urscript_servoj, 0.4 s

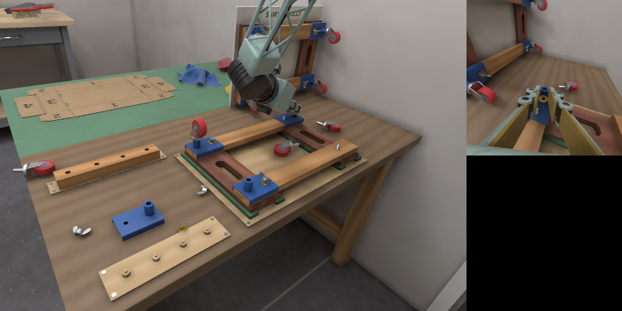R joints 5 63 88 -89 55 -34, 962 -356 897, 20 -84 -51, -97 -23 0, 21. Torso joints 180. Base. Camera 357 417 1297, 64 -55 -54, -62 -79 7
servoj([0.0832, 1.1073, 1.5316, -1.5615, 0.9606, -0.5879])
rq_move(224)
set_torso([0.180])
set_base([0.000, 0.000, 0.0000])

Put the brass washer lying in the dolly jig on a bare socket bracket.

servoj([0.0474, 1.1016, 1.5241, -1.5166, 0.9801, -0.6065])
rq_move(230)
set_base([0.000, 0.000, 0.0005])
